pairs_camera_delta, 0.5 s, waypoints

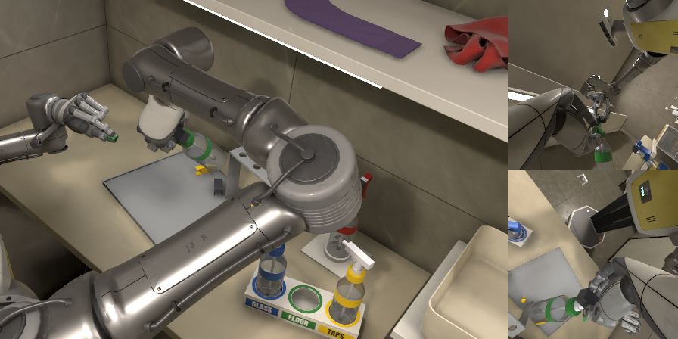R -157 -74 1038, 3 6 100, -60 80 -3, 17, tips 16 32 134, 26 65 135, 7 66 135, -11 47 60. L -313 -77 1146, 86 50 -9, -17 45 87, 3, tips 16 -36 134, 18 -62 135, 7 -48 68, -11 -47 60. Base. Camera 976, 10 -77 -63

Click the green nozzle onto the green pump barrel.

R: position x=+0 y=+0 z=+0 rotation rx=+0.1 ry=+0.0 rz=+0.0 grip=-15 thumb thumb_x=-1 thumb_y=+30 thumb_z=-12 index index_x=-2 index_y=-13 index_z=-5 middle middle_x=-1 middle_y=-14 middle_z=-6 ring ring_x=+0 ring_y=+0 ring_z=+0 | L: position x=+76 y=-48 z=-62 rotation rx=+11.8 ry=+24.6 rz=-2.3 grip=-3 thumb thumb_x=+4 thumb_y=-29 thumb_z=-12 index index_x=+4 index_y=+28 index_z=-14 middle middle_x=+0 middle_y=+0 middle_z=+0 | base forward=+0 left=+0 turn_left=+0.0
